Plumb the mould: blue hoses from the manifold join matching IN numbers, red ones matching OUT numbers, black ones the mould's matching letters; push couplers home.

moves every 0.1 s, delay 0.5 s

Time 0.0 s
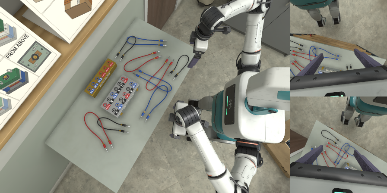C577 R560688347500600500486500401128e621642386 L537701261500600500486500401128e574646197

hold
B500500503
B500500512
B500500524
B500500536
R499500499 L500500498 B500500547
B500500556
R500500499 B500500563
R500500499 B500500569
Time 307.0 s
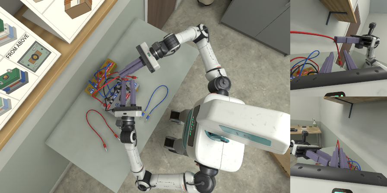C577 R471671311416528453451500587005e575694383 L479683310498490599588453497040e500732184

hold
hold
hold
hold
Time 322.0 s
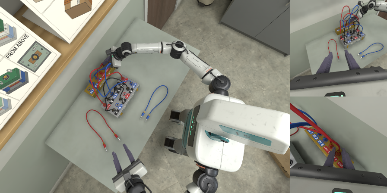C577 R426752357431572489484499599025e547709367 L470695227458571556580500560050e518696135

R524462503 L475533523491500494500
R521458503 L475533523491500494500
R519455502500499500525 L475533523491500494500
R517453502 L474533523490501494500
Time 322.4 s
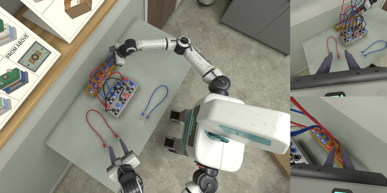C577 R434743358431572490484499599025e554706373 L463705233463578550581500559050e510697144

R515453501 L475532522491501494500
R512454500e500478498 L478529520492500495500
R511459495500499499500 L481525517493500496500
R517468487500497500500 L486517512495500498500
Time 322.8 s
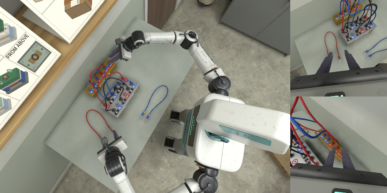C577 R444726360431571490484499599025e562700378 L452720244473588539581500558050e500698160

R523479479499495500500 L491510507497500499500
R531489472499493500500 L496503503
R536496467500492500500 L498500501
R539500465500492500500
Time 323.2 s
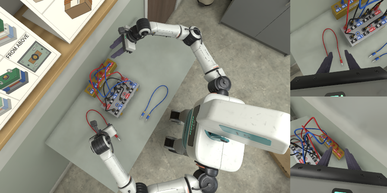C577 R451705360431571489484499599050e564692378 L441734253482595526582499557050e494697179

R539501464499492500500 L500500500
R539502464499491499500
R539501464499491499500
R535501468499492499500
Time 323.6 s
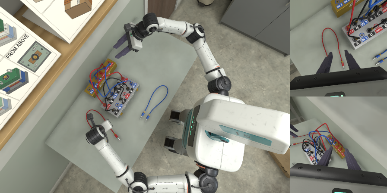C577 R459695353431571485478499598050e568688380 L437739257486597521582500557050e493697188

R530501473499493500500
R521501480499495500500
R513501488500497499500
R506500494500498499500
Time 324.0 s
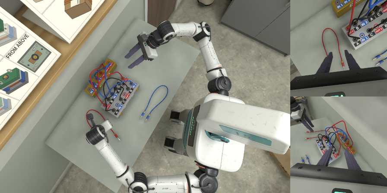C577 R479695336434571476465499594050e577690383 L437739257485597521582500557050e493697188

hold
hold
hold
L498508502500500500473
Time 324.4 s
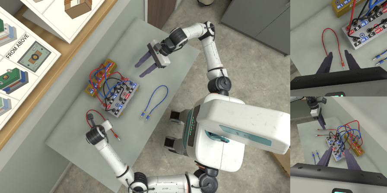C577 R492695325436570470457499590050e582691385 L437739257485597521582500557050e493697188

L497519505
L495534508
L493546510
L494549510
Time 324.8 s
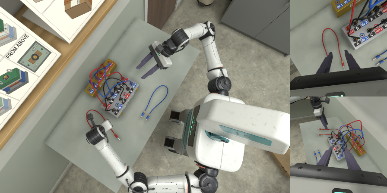C577 R493695324437571469455500589050e582691385 L437739257485597521582500557050e493697188

L496545508
L497536504
L498527502
L499516501
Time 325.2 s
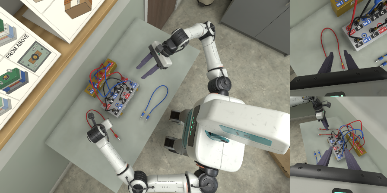C577 R493695324437571469455500589050e582691385 L436747259485597521582500557033e493700190

L500509500
hold
hold
L500502500500500500477
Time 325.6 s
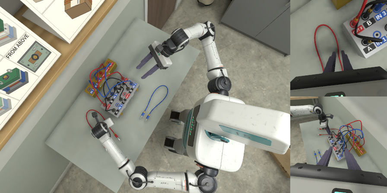C577 R493695324437571469455500589050e582691385 L434767262486597521582500557023e494709193

hold
hold
hold
hold
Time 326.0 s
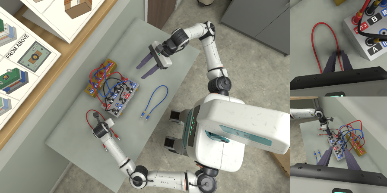C577 R493695323437571469455500589050e582691385 L433771262485597521582500557023e494711193

hold
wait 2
L499500499
L499497498
L500492497501500501500
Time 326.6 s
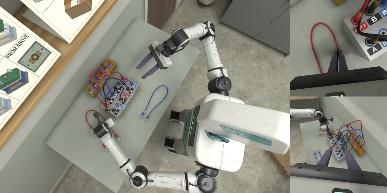C577 R493695324437571469455500589050e582691385 L434771263485597521582500557005e494711193

L501486498502500501500
L500481496503500501500
L500477495503500502500
L501473493504501502500
L502470491504501502500
L502465488505501503500
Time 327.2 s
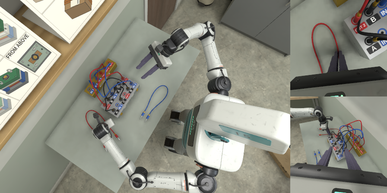C577 R493695324437571469455500589050e582691385 L434769262484596522582500557005e494711191

L502461487506501504500
L502457484507501504500
L502453482507501504500
L502451480507501504500
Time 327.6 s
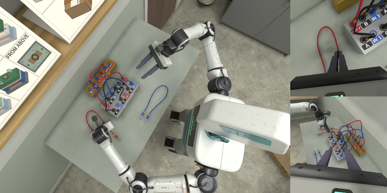C577 R493695324437571469455500589050e582691385 L434758259481594527582500557005e494708185

L503451480508501504500
L504451478508502504500
L504451476508502505500
L503452475508501505500
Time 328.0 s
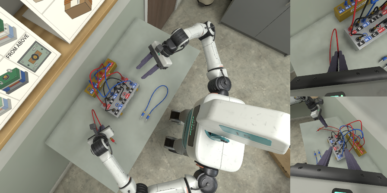C577 R493695323437571468455500589050e582691385 L435740253476590536583500556005e495704174

L503452475508501505500
L504452475508501504500
L504452475508501504500
L504452475508502505500
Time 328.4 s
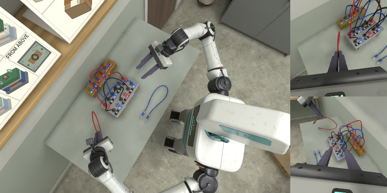C577 R493695324437571468455500589050e582691385 L436718243470583547584499554005e499699163

L504452476508502505500
L506454480508501505500
L508456486508501505500
L510458491508501504500
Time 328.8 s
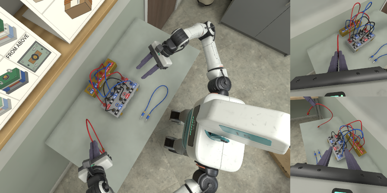C577 R493695324437571469455500589050e582691385 L438697232465574557585499552005e504694154

L511461497507501504500
L514464504507501504500
L516466510507501504500
L519468516506502503500
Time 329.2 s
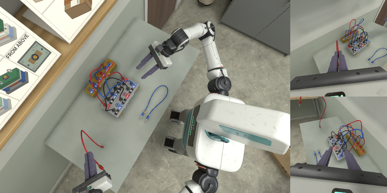C577 R493695323437571469455500589050e582691385 L440679223462565566586500550005e507690149

L521471521505502503500
L522474528505501503500
R500501499500500500506 L524476533506501503500
R501504497500499500500 L526478538505502502500
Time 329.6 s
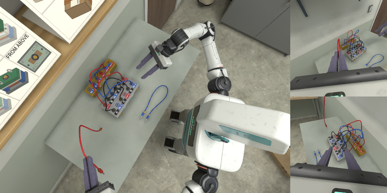C577 R493695324437571469455500589050e582691385 L446659222459554574587500549005e509686148

R501508494500497500500e504501501 L528480542505502502500
R502515488500494500500e505503501 L528481543505502502500e496488514
R503523482500492500500 L527481541505502502500
R504530477500490500500 L525483538504502502500
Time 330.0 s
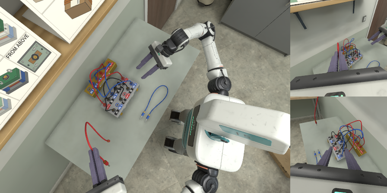C577 R493695323437571469455500589050e582691385 L455647233458546578588500547005e508682150

R504533475499488500500 L523485535504501502500
R504530476499488500500 L520486531504501502500
R504525479500490500500 L518488527503501502500
R503518485500494500500 L515489523502501501500
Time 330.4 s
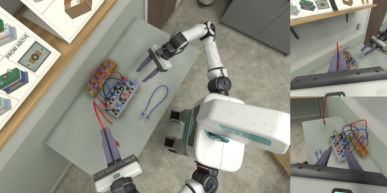C577 R494700319439571465449500586056e583691385 L467638251459539582589499545005e506677157

R502511492500496500500 L513491519502501501500
R501505497 L510493515502501501500
L507494512502501501500
L505496508
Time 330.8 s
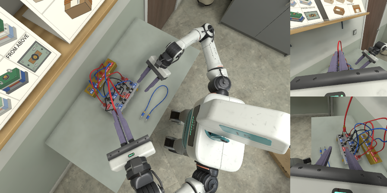C577 R496713309446571455436500577056e584696385 L477632266459533585590500543005e504671164

R500500500 L503498505501500500500
hold
hold
hold
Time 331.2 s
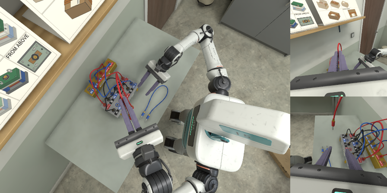C577 R497718306448571452432500573056e583698385 L482628274460530586591500542005e504667170

hold
hold
hold
hold
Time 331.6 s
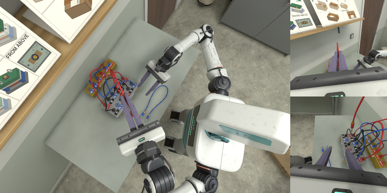C577 R497718306448571452432500573056e583698385 L483627276460529587591500542005e504667172

hold
hold
hold
hold
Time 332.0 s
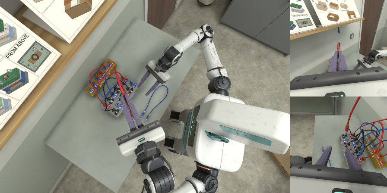C577 R497718306448571452432500573056e583698385 L483627276460529587591500542005e504667171

hold
hold
hold
hold
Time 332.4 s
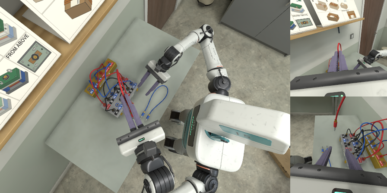C577 R497718306448571452432500573056e583698385 L483627276460529587591500542005e504667171

hold
hold
hold
hold
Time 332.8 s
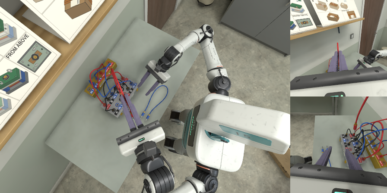C577 R497718306448571452432500573056e583698385 L483627276460529587591500542005e504667171

hold
hold
hold
hold
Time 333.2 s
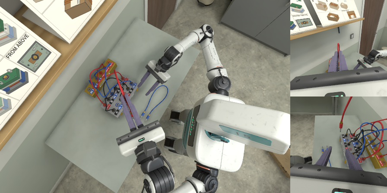C577 R497718306448571452432500573056e583698385 L483627276460529587591500542005e504667171

hold
hold
hold
hold
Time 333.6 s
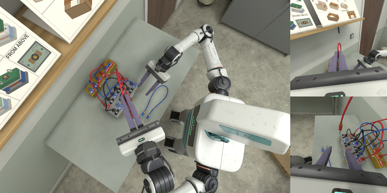C577 R497718306448571452432500573056e583698385 L483627276460529587591500542005e504667171

hold
hold
hold
hold
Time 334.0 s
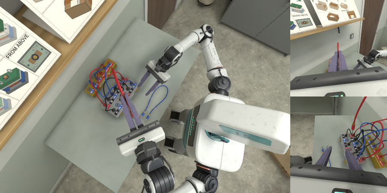C577 R497718306448571452432500573056e583698385 L483627276460529587591500542005e504667171

hold
hold
hold
hold
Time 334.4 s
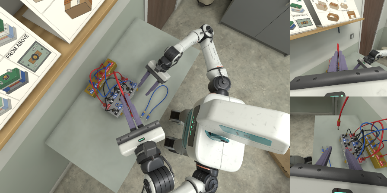C577 R497718306448571452432500573056e583698385 L483627276460529587591500542005e504667171

R499498499 L499500501
R497497499501500500500 L497500502
R495495498501500501500 L496500499
R493493497502500501500 L497500494
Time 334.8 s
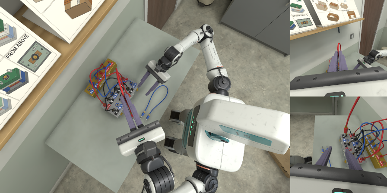C577 R497718306448571452432500573056e583698385 L483627276460529587591500542005e504667171

R492491496502500502500 L499500489
R491490495502500502500 L501500488
R491491496502500501500 L503499492
R491491496502500501500 L503499497
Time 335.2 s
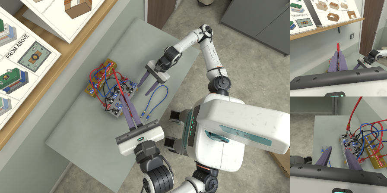C577 R496717305448571453432499573056e582698385 L482627276460529587591500542005e504667172

R491491497502500502500 L503500503
R492492497502500502500 L502500507
R494494497 L501500510
R496496498 L501500510
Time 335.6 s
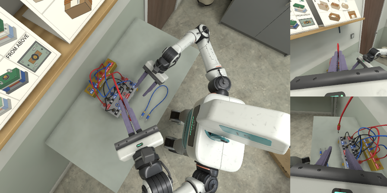C577 R492713303447571455432496573056e577696384 L482627272460529587591500542005e504668169

L501500506
hold
hold
hold
